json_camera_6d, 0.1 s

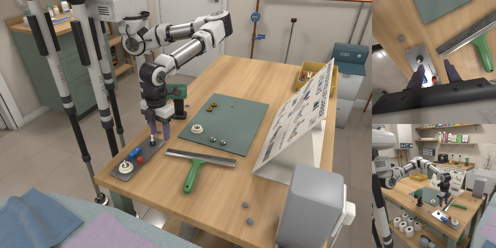R -90 33 896, 3 82 58, 79 33 -51, 50. Base. Camera 628, -3 -81 -58
{"arm": {"position": [-0.090, 0.033, 0.896], "rotation": [0.606, -0.477, 0.637, 0.795, 0.329, -0.510], "gripper": 0.050}, "base": [0.000, 0.000, 0.000]}

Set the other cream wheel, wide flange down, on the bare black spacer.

{"arm": {"position": [-0.046, 0.014, 0.930], "rotation": [0.419, -0.537, 0.732, 0.907, 0.218, -0.360], "gripper": 0.050}, "base": [0.000, 0.000, 0.000]}
